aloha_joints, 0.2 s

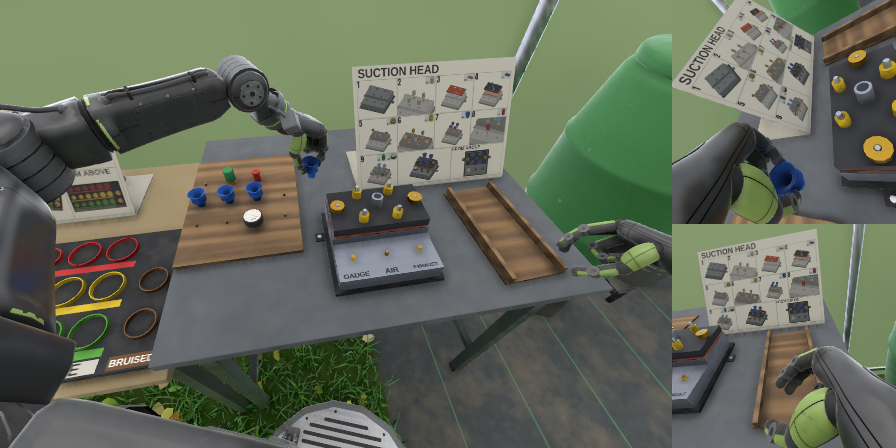R joints 2 61 12 98 -76 66 -170, 445 -351 105, -4 72 -70, 100 8 2, 37, tips 15 21 124, 23 73 125, 7 73 125, -10 40 66, -21 39 59. L joints 95 44 -92 88 90 -55 5, 580 158 137, 1 1 -100, -76 64 0, 13, tips 15 -27 124, 15 -66 125, 7 -44 64, -9 -41 57, -21 -40 52. Torso joints 365. Base. Head 10 49. Camera 99 13 511, 65 12 -75, 18 -98 0
[1.655, 0.765, -1.602, 1.533, 1.569, -0.956, 0.081, 0.13, 0.015, -0.027, 0.124, 0.015, -0.066, 0.125, 0.007, -0.044, 0.064, -0.009, -0.041, 0.057, -0.021, -0.040, 0.052, 0.035, 1.072, 0.206, 1.717, -1.330, 1.150, -2.974, 0.38, 0.015, 0.021, 0.124, 0.023, 0.073, 0.125, 0.007, 0.073, 0.125, -0.010, 0.040, 0.066, -0.021, 0.039, 0.059, 0.365, 0.000, 0.000, 0.000, 0.180, 0.853]

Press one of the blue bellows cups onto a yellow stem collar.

[1.717, 0.688, -1.618, 1.573, 1.542, -0.985, 0.220, 0.00, 0.016, -0.036, 0.122, 0.017, -0.057, 0.123, 0.007, -0.044, 0.063, -0.010, -0.041, 0.057, -0.021, -0.040, 0.052, 0.036, 1.074, 0.207, 1.718, -1.329, 1.151, -2.971, 0.39, 0.015, 0.021, 0.124, 0.023, 0.073, 0.125, 0.007, 0.073, 0.125, -0.010, 0.040, 0.066, -0.022, 0.039, 0.059, 0.364, 0.000, 0.000, 0.000, 0.180, 0.853]
